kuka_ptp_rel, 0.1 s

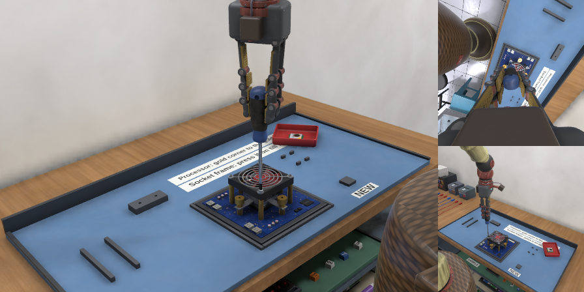R joints -22 -8 31 112 0 44 -105, 423 162 255, 1 0 -100, 80 60 1, 31. Torso joints 256. Camera -304 622 596, 80 -41 -43, -48 -88 -4

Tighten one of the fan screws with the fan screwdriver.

PTP_REL {A1 0.02, A2 0.11, A3 -0.01, A4 -0.10, A5 -0.11, A6 0.11, A7 10.64}
GRIP(21.8)
